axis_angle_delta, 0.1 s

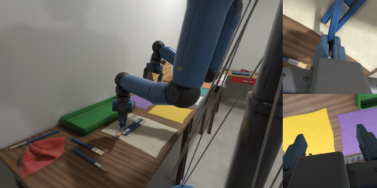R 441 -196 223, 14 1 -99, 99 0 14, 94. L 420 113 73, 0 1 -100, -89 -46 0, 11. Base. Camera -2 626 456, 50 -80 -32, -84 -54 4

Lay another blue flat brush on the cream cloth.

right position: 0.0 0.0 0.0
left position: 0.5 -3.5 -0.4; rotation: -0.03 0.01 -1.00 8.1; gripper: 0.0
base: 0.0 0.0 0.0
